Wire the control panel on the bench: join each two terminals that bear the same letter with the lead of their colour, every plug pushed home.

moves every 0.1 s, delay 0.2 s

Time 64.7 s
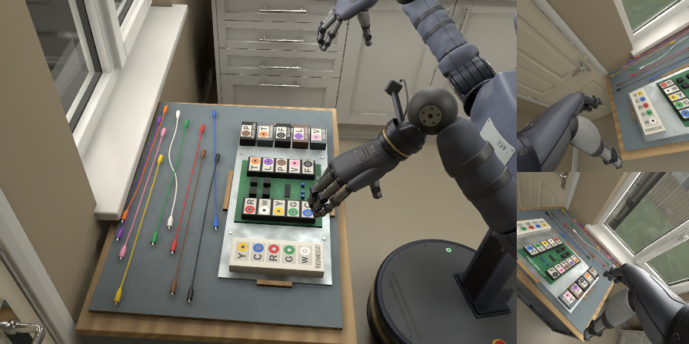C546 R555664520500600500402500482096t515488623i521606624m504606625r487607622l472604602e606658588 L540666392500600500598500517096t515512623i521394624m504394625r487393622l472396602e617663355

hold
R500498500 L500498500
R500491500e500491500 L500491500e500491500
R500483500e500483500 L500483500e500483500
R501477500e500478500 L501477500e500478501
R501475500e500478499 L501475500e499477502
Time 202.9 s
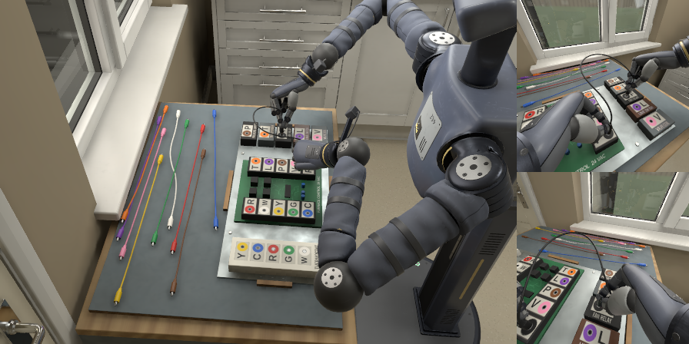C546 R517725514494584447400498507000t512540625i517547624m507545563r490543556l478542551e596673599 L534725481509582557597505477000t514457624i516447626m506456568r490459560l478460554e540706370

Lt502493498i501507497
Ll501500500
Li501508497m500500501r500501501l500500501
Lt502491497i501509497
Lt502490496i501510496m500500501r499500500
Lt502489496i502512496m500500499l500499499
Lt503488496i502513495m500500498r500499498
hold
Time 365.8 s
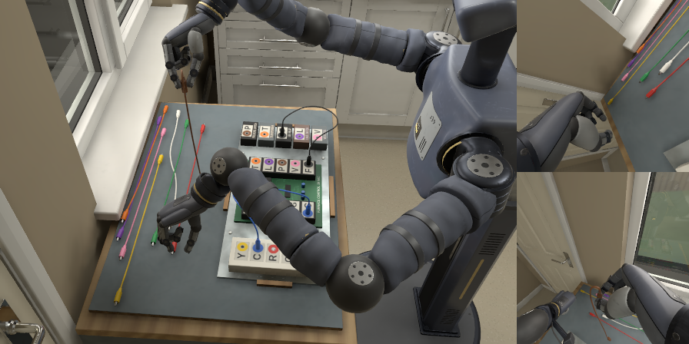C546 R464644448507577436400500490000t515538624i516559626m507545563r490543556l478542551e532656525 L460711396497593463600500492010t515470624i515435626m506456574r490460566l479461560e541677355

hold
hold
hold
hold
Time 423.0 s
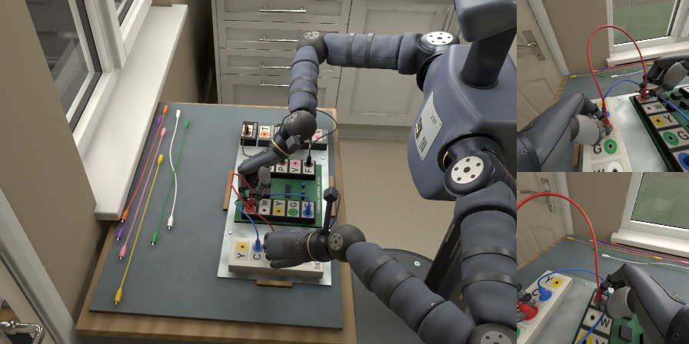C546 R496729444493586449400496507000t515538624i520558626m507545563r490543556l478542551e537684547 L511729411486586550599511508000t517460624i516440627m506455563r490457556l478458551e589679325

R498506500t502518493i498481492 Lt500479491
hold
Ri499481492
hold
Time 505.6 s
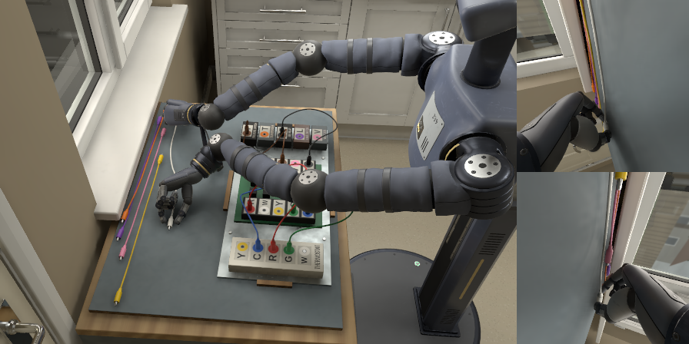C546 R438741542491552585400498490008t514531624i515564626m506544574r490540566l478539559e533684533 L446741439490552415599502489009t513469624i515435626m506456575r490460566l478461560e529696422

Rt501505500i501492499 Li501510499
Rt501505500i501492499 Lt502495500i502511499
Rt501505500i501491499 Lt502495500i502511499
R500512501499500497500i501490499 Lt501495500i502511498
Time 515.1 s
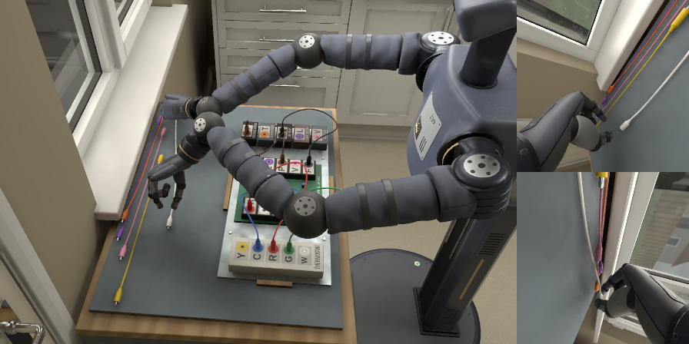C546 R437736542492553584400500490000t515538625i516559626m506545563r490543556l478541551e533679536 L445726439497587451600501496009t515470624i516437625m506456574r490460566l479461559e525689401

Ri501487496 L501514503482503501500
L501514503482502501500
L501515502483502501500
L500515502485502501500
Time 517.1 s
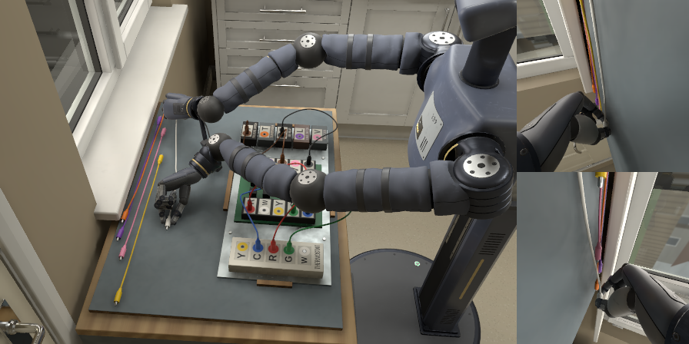C546 R438736543492553584400500490000t514538625i515560627m506545563r490543556l478541551e533680536 L445741439489552415599503489000t514463626i515439627m506456574r490460566l479461559e529696422

Lt503484494i503517494
Lm500500497r500500497l501500497
L501507499m500500497r500500497
L501501499m500500497r500500497l501499498
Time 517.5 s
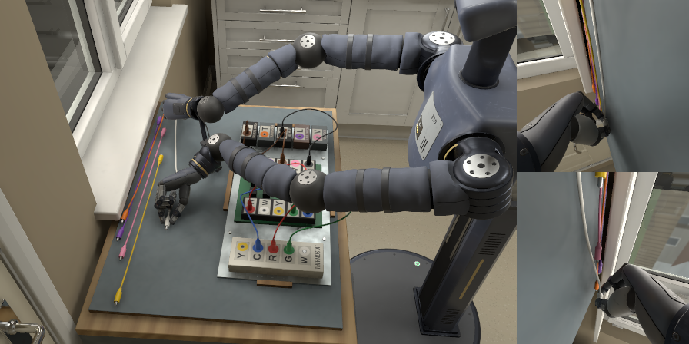C546 R438736543492553584400500490000t514538625i515560627m506545563r490543556l478541551e533680536 L445741439489552415599503489000t514461624i515439626m506456572r491460564l479461557e529696422

L501495499m500500497r500500497l500500498
L501491499
L501491499t502488496i503514495m500500497r499499497l500500498
Lt501492498i501510497m500500497
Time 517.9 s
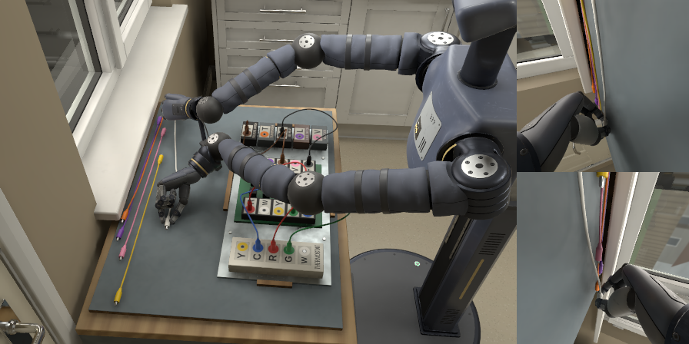C546 R437736543492553584400500490000t514538625i515560627m506545563r490543556l478541551e533680536 L445741439490553416599501489000t514461624i515439626m506456568r491460560l479460554e528695420

L500499500t501494498i501508497m500500497l500499499
Lt501492498r500498500
Li501507498l500499500
Lt502491497
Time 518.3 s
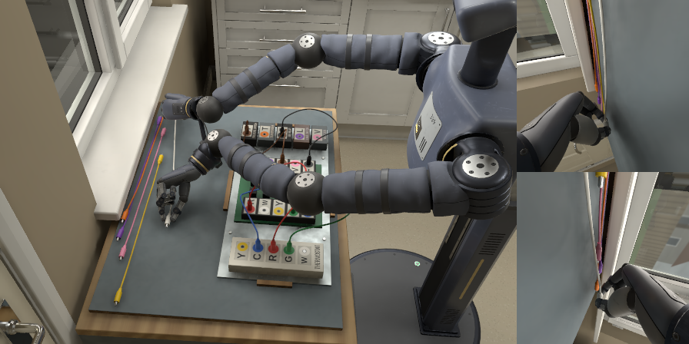C546 R437736543492553584400500490000t514538625i515560627m506545563r490543556l478541551e533679536 L445738439491553416599500489000t514462625i516440626m506455565r490459558l479460552e528694419

hold
hold
hold
L500504500t501490497i501511497
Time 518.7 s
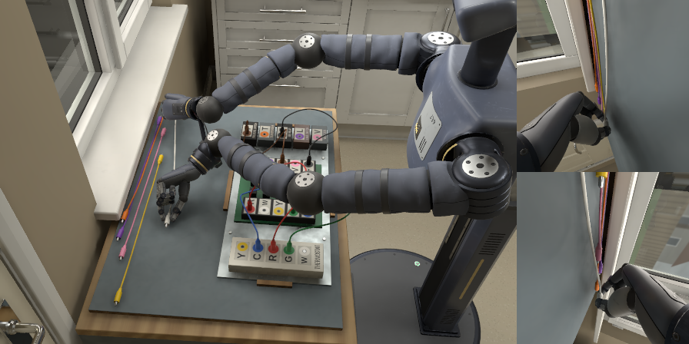C546 R437736543492553584400500490000t514538625i515560627m506545563r490543556l478541551e533679536 L445738439491553416599500489000t515462625i516439626m506455564r490458558l478459552e528694419

L500508500r500499499
L500510500t501489496i502512496m500500499l500500499
L500509500r500499498
hold
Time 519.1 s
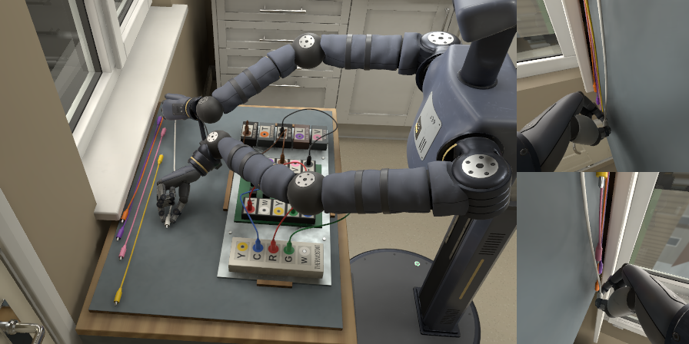C546 R437736543492553584400500490000t514538625i515560627m506545563r490543556l478541551e533679536 L445740439491553416599500489000t515462625i515440626m506456564r490458558l478459552e528695420

L501506500t502486495i502512496
Lt502485495i503515495l500499500
Lt502483494i503517494
Lt502481492i503519493
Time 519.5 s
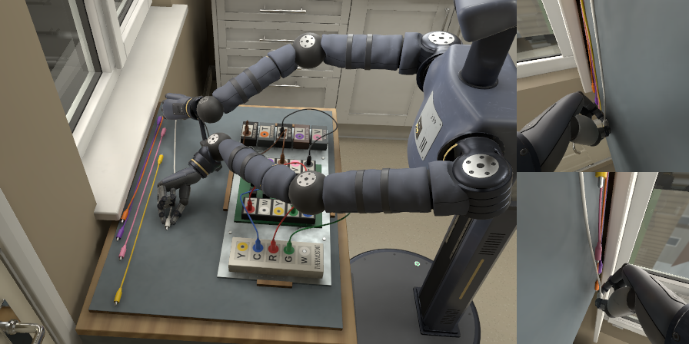C546 R438736542492553584400500490000t514538625i515560627m506545563r490543556l478541551e533679536 L445741439490553415599501489000t515461624i515440626m506455563r490457556l478459551e529696421

Lt503479492i504521492m500499499
Lt503478491i504522491
L500505500
L500500500
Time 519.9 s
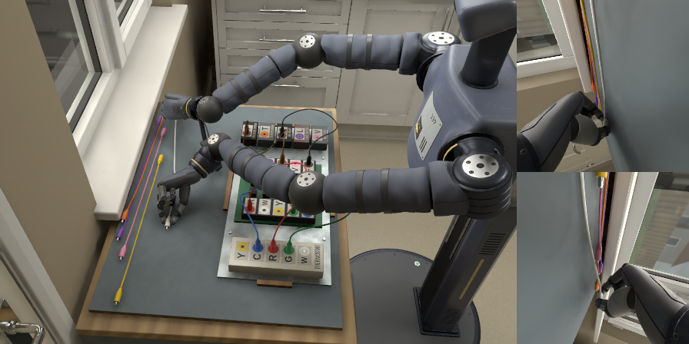C546 R438736543492553584400500490000t514538625i515560627m506545563r490543556l478541551e533680536 L445741439490552415599501489000t514461624i516440626m506455563r490457556l478458551e528696421

L500494500
L500488500e496490496
L501485500t502485494i503516494
L501490500t502490497i502511497
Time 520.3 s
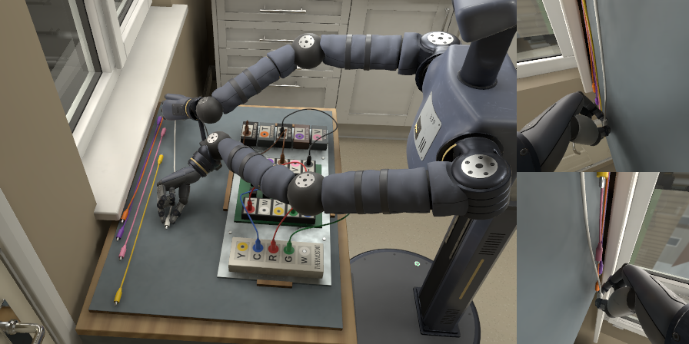C546 R437736542492553584400500490000t514538625i515560627m506545563r490543556l478541551e533680536 L445740439491553416599500489000t514461624i515440626m506454562r490457556l478458551e528695420

hold
hold
Lt501489496
hold
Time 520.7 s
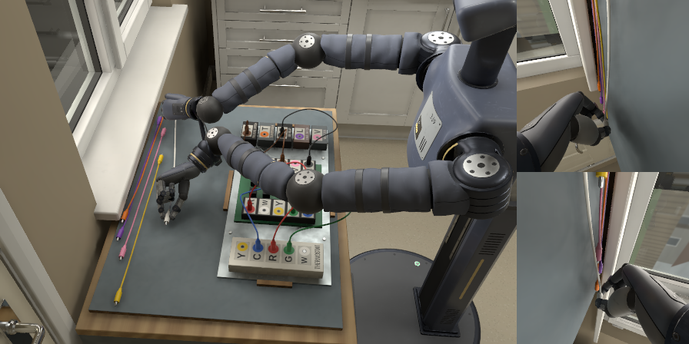C546 R437736543492553584400500490000t514538625i515560627m506545563r490543556l478541551e533679536 L445736439491553416599500489000t515462625i516440626m506455562r490457556l478458551e527692419

hold
R500494499499500500500 L500494501501500500500
R500487497497500500500 L501487502503500499500
R502478494493501501500 L503478502507500499500
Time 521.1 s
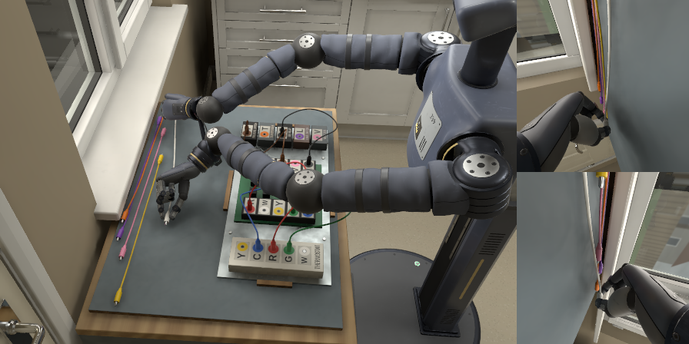C546 R437736542492553584400500490000t514538625i515560627m506545563r490543556l478541551e533679536 L445736439491553416599500489000t515461624i516440626m506455562r490457556l478458551e527692419

R505471491490502501500 L505472502510501498500
R507467487487503501500 L508468499513501497500
R510467483484503501500 L512468496515501497500
R512468481483503501500e506476515 L515468494517501497500t502488496
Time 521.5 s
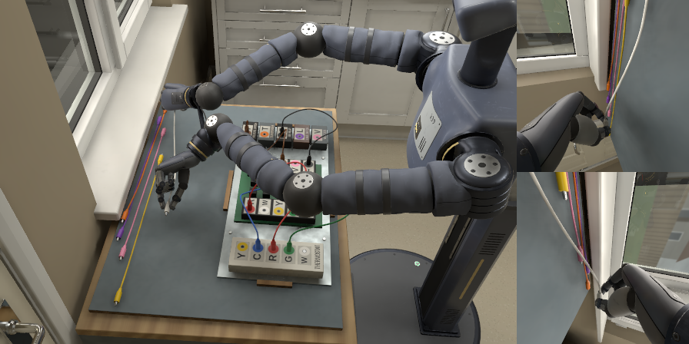C546 R439726539493562578400498492000t514538625i515560627m506545563r490543556l478541551e534674540 L447726440491563423599499488000t514461624i516440626m506455562r490457556l478458551e525688413

R513468480482503501500t502513495i502486495e507475514 L516468494518501496500t502486495i502514495
R515469479481503501500t503515494i503484494 L517469493518502496500t502483494i502516494e502490465
R516472478481503501500t503518494i503482494 L519471491518502496500t503481493i503518493
R519476474482503501500t503520492i503481493 L523476487518501496500t503479492i503520493
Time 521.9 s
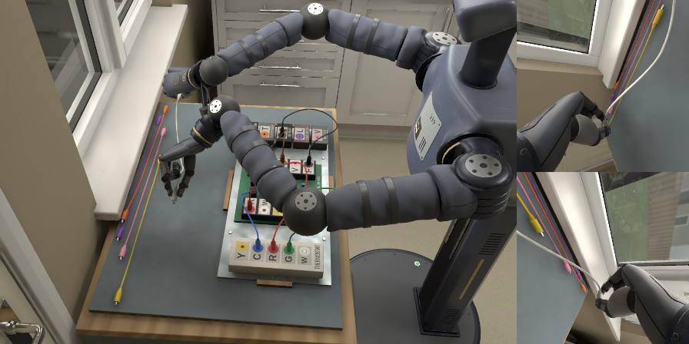C546 R444713530494581559400495497000t514538624i515559626m506545563r490543556l478541551e536664547 L453713439493581442599498485000t514461624i516440626m506455562r490457556l478458551e525684398

R523480469482503501500t502514495i502487496l500501499 L527481484518501496500t503477490i503522491
R527484465481504500500t502512496i502488496 L531484480518502496500
R529485464481504500500t502514495i502486495 L534486477518502496500t503478491i504522491
R530486463481503501500t503516494i503483494l501500500e506495510 L535488476518501495500
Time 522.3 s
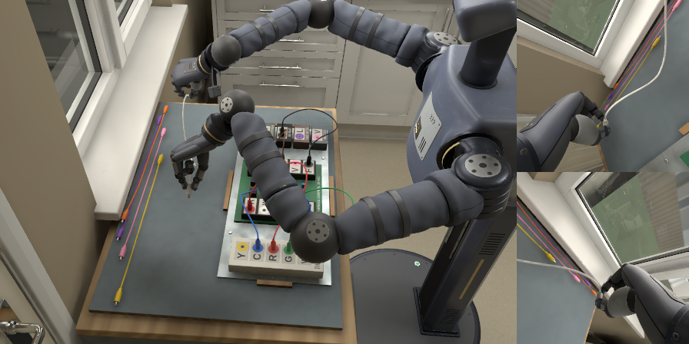C546 R453703517495594535400493504000t514538624i515560626m506545563r490543556l478542551e540659553 L464703434496594466598498482000t514461624i515440626m506455562r490457556l478458551e528683382

R530488462482503501500t503518493i503481493 L535489477518501495500
R530490462482503501500t503520492i503479492 L535491478518502495500
R530493461482503501500t503518493i503482493 L535494478518502496500
R530498460483503500500t503516494i503484494 L535499479517501496500e534510462
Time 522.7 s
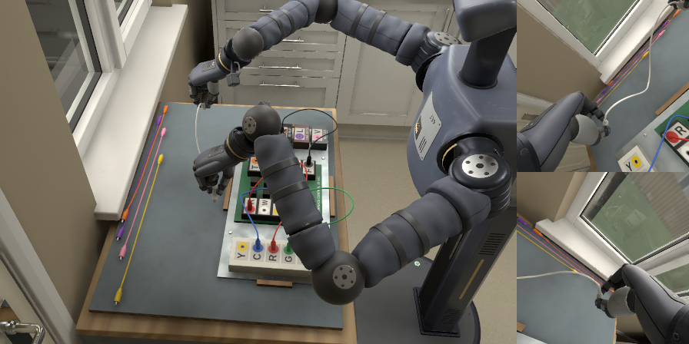C546 R466698499494600508401493511000t514539624i515559626m506545563r490543556l478542550e542657558 L480698425501600492598498478000t514461624i515440626m506455562r490457556l478458551e536688364

R531502460484503500500t502514495i502486495 L536503479516501496500
R531506459485502501500t502512496i502488496 L536507480515501496500
R531509458485502501500e495510493 L535510481515501496500
R531510457485502501500e493511489 L535511481514502496500
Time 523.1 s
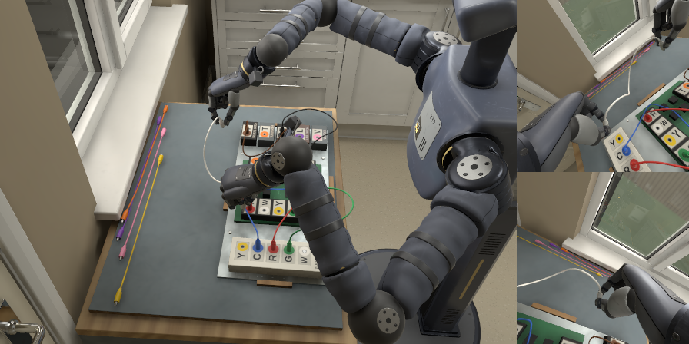C546 R480697481492598483401495517000t515538624i515560626m506545563r490543556l478542550e542660559 L495698416505598517597499476000t514461624i515440626m506455562r490457556l478458551e551693347

R530510458486502500500e492512487 L535510481514502496500
R527509463488502500500 L532509483512501497500t503480492i503520492
R524509469489502500500 L527509486511501498500t503482493i503518493
R520511473490502500500 L524511490509501498500
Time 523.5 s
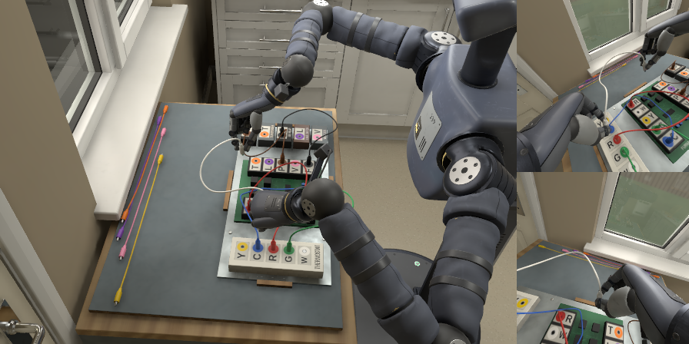C546 R493701462490592463402498520000t515538624i515560626m506545563r490543556l478542550e540665555 L511702409511592537596499473000t514461624i515440626m506455562r490457556l478458551e575692332

R517516476492501500500 L522516495507501498500t503484494i503516495e541418492
R515521479495500501500 L518521500505500499500t503483493i503517494e524436501
R510526485 L513525503t503481492i504519493
R506528488e497514490 L511528506t502486495i502515495
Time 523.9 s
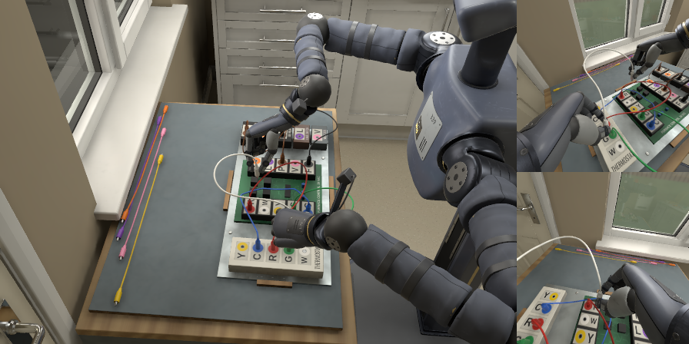C546 R501707450489587451403500523000t515538624i515560626m506545563r490543556l478542550e537672549 L522708406514587547596500472000t515461624i516439626m506455562r490457556l478458551e598665323

R504528490e498513491 L509527507t501490497i500511497
R504524492e499514493 L508524507t501491497i500512496
R504517495e499510493 L507517506
R502510497 L504510504
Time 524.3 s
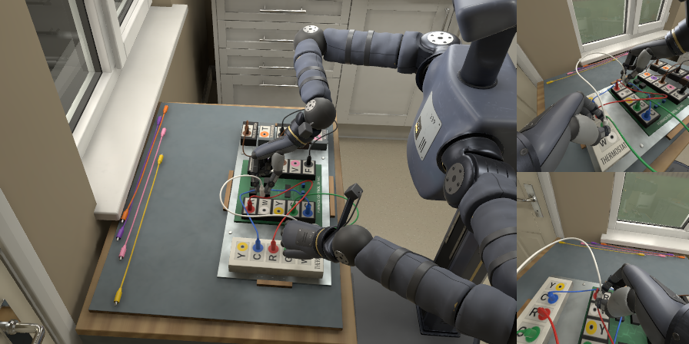C546 R504719444488586451403500523000t515538624i515560626m506545563r490543556l478542550e535678544 L526719409514586549596500472000t514461624i515439626m506455562r490457556l478458551e599659324

R501505499t501511497i502486496 L502505501
hold
hold
hold
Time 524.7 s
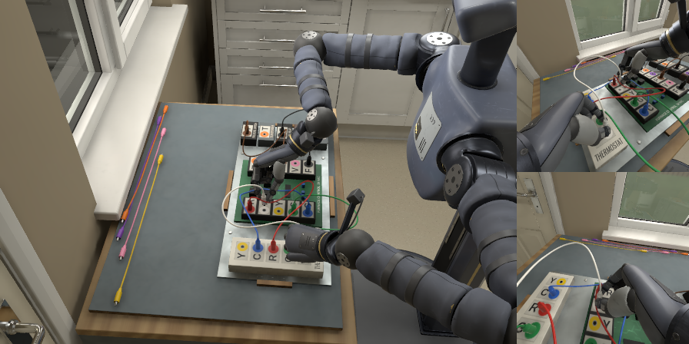C546 R505723443488586451403500523000t514538625i515559626m506545563r490543556l478542550e535682542 L528723410514586549596500472000t514462624i516440626m506455562r490457556l478458551e598661324

hold
hold
hold
L499499500
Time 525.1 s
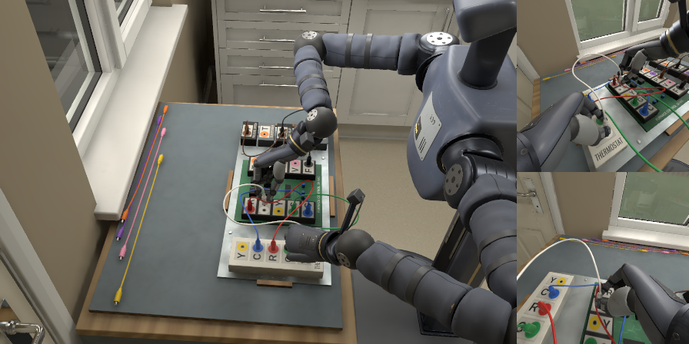C546 R505723443488586451403500522000t514538625i515559626m506545563r490543556l478542550e535682542 L528723410514586549596500472000t514462624i516440626m506455562r490457556l478458551e598661324

hold
hold
hold
hold
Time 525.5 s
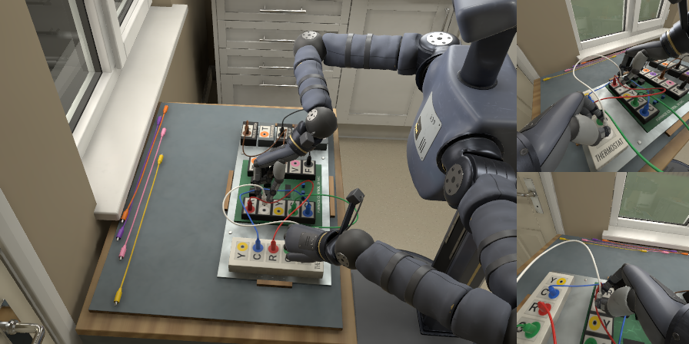C546 R505723443488586451403500522000t514538625i515559626m506545563r490543556l478542550e535682542 L527723410514586549596500472000t514462624i516440626m506455562r490457556l478458551e598662324

hold
hold
hold
R500503500500501503500 L501503499501500502500
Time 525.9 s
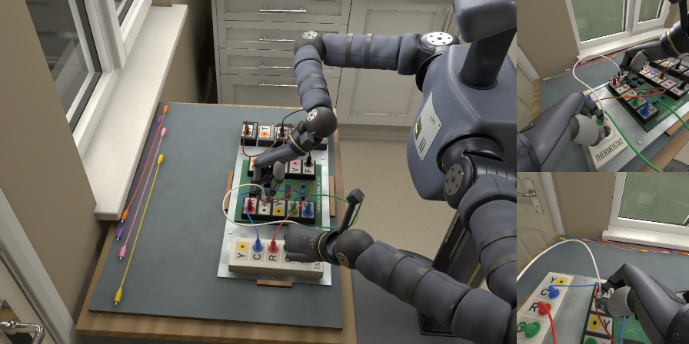C546 R505723443488586451403500522000t514538625i515559626m506545563r490543556l478542550e535682542 L527723410514586549596500472000t514462624i516440626m506455562r490457556l478458551e598662324

R501506500501501505500 L502506499501500504500
R502508499502500506500 L502507500501500505500
R501507499501500506500 L502506501501500504500
R501507499500500504500 L502506500501500502500
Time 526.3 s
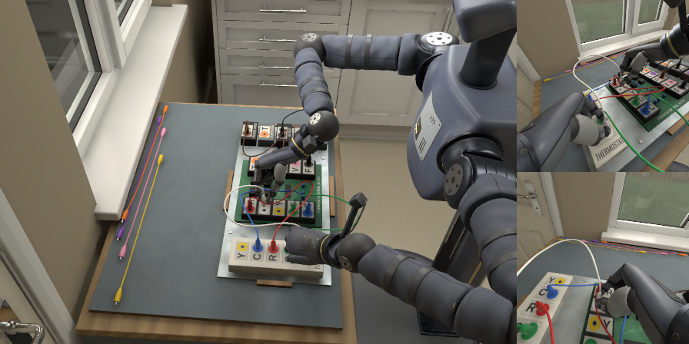C546 R505724443484586452403495523000t514538625i516559626m506545563r490543556l478542550e535683542 L528725410510586550596504472000t514462624i516440626m506455562r490457556l478458551e599660324

R501506500 L501505500
R500505500 L500505500
R500504500 L500504500
Rt502513495i503485495
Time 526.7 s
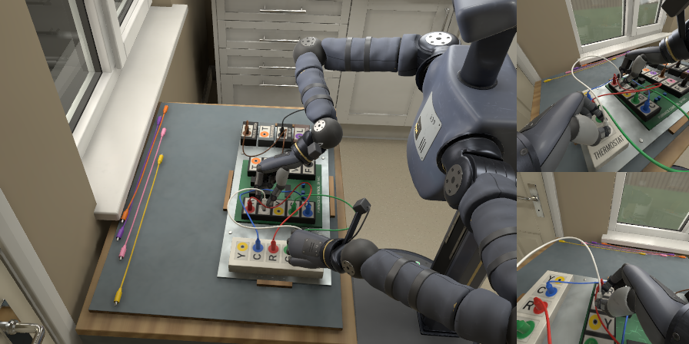C546 R505727443480585452403490523000t514538625i516559626m506545563r490543556l478542550e535685541 L528727410508586551596507472000t514462624i516440626m506455562r490457556l478458551e599659324

Rt502516495i503483494 L500502500
Rt502518494i503481493 Lt502487496i502514496
Rt501519493i503479492 Lt502485495i503516495
Rt502521491i504477490 Lt502483494i503518493
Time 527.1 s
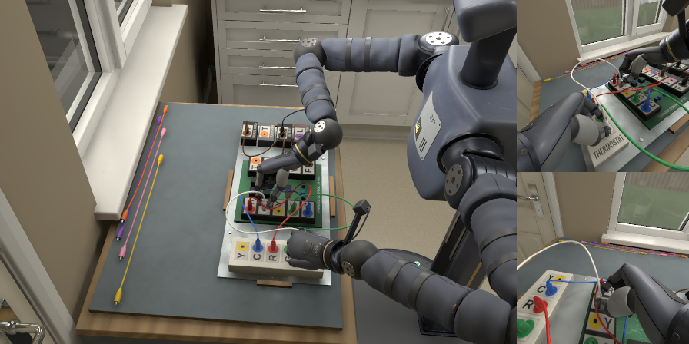C546 R505728443480585452403490523000t515538625i516559626m506545563r490543556l478542550e535686541 L528728410508586551596508472000t515462624i516440626m506455562r490457556l478458551e599660324

R499502500t502523490i505475489 Lt502481493i503520492
Lt503479492i503522491
Lt503478491i503522491
Lt502479492i501521492
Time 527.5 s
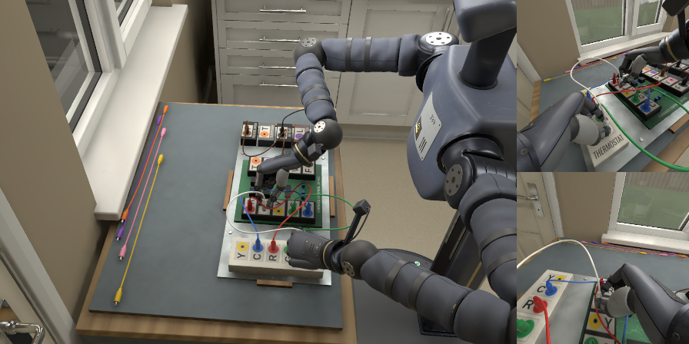C546 R505728443480585452403490523000t515538625i516558626m506545563r490543556l478542550e535686541 L528728410508586551596507472000t515462624i517441626m506455562r490457556l478458551e599660324

Li499521491
Lt504478491i500522490
Lt505478491
Lt505480492i500521491
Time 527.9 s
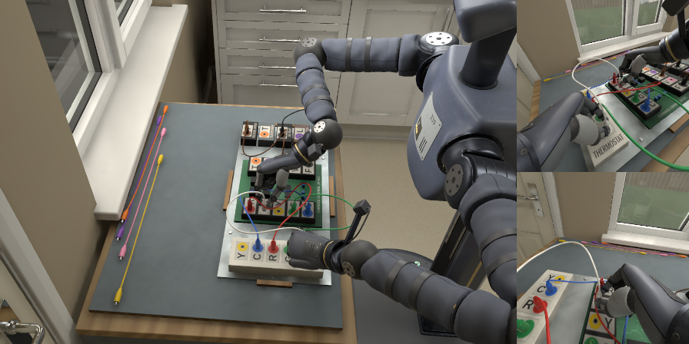C546 R505728443480585452403490523000t515538625i516558626m506545563r490543556l478542550e535686541 L528728410508586551596507472000t514461624i519441626m506455562r490457556l478458551e599660324

Lt505483494i499517493
Lt505481492i501519492
R500503501 L500502500t504485495i502514495
R500504501 L500504499t504489496i501510496
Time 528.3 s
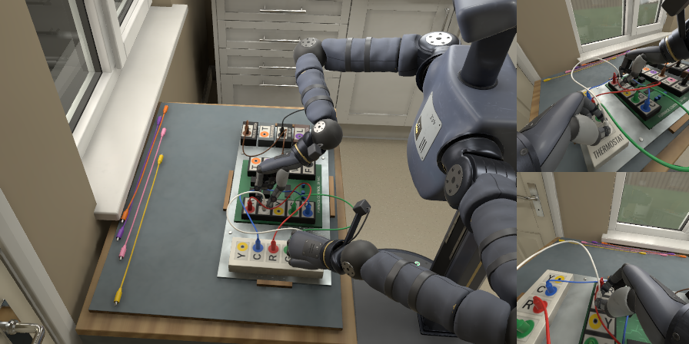C546 R505728443480585452403490523000t515538625i516558626m506545563r490543556l478542550e535686541 L528728410508586551596507472000t514462625i516441626m506455562r490457556l478458551e599660324

R500505500 L501506499t503488496i501511496
R500506500 L501507499t502486495i502514495
R500507500 L501508499t501484494i502517494
R500507500 Lt501482493i503519493
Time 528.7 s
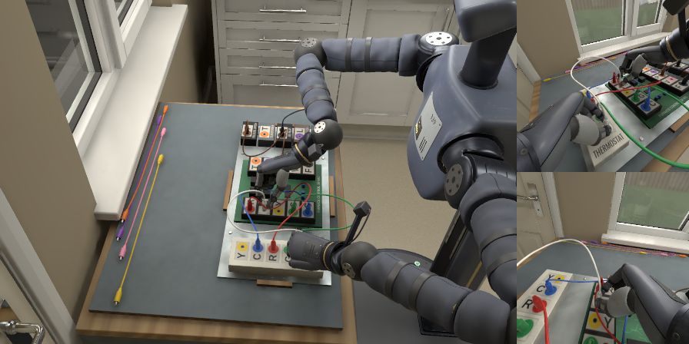C546 R505728443479585452403490523000t515538625i516558626m506545563r490543556l478542550e535686541 L528729410507586551596508472000t517461624i516440626m506455562r490457556l478458551e599661324

L500506499t501480492i504521492
R500506500501500499500 Lt501478491i504523491
hold
hold
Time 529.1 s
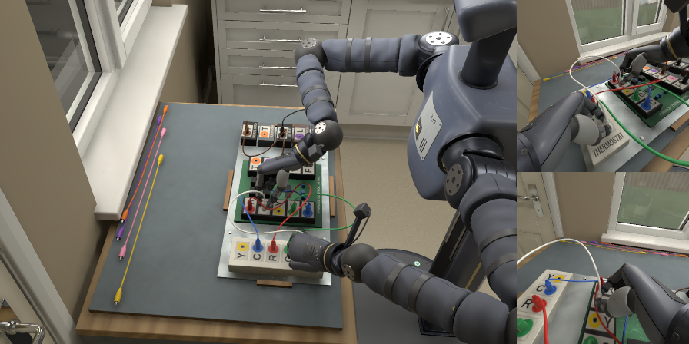C546 R505729443479585452403489523000t516538625i516558626m506545563r490543556l478542550e536687541 L528730410507586551596508472000t517461624i517440626m506455562r490457556l478458551e598661324

Lt500479491
hold
hold
R500504500t501522491i504477490l500500501 L500502500t500487496i500515495
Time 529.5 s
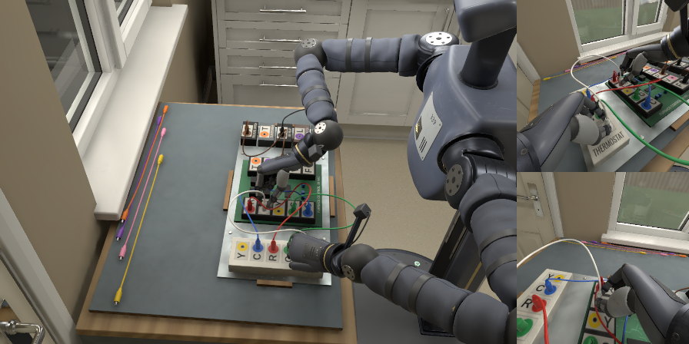C546 R505729443479585452403489523000t516538625i516558626m506545563r490543556l478542550e536687541 L528730410507586551596508472000t517460624i519440626m506455562r490457556l478458551e598661324

R500502500t501512495i503486494m500500502r500499502l501499503 L500501500t500498499i500503499
R499501500t500498499i500499498m500499507r500498507l501498506 L500501500t500501500i500499500
Rt499492500i497505499m500497509r500498506 L500501500t500502500i500498500
R499500500t499492500i498506500m500499505 L500500500t500503500i500497500
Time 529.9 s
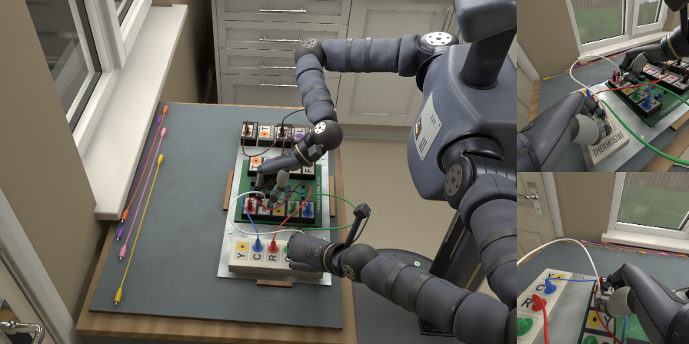C546 R505729443480585452403490523000t516538624i518559626m506545564r490543557l478541552e536687541 L528730409508586551596508472000t517461624i519439626m506455562r490457556l478458551e598661324

Rt499493500i498505500m500500502r500500502l500500502 Lt500507500i500496500m500501502r500501501l500501501
R502498503t499494500i499502500m500500502r500500502e500495503 L499499496t499507500i498497499m500502506r500500503l500500503
R504498508t500496500m500500502r500500502l500500502 L498498491t498505500i497501499m500502507r500501504l500501504
R505497513500499500500t500499500i500499500m500500502r500500502 L498497487499501500500m500501507r500504505l501502506
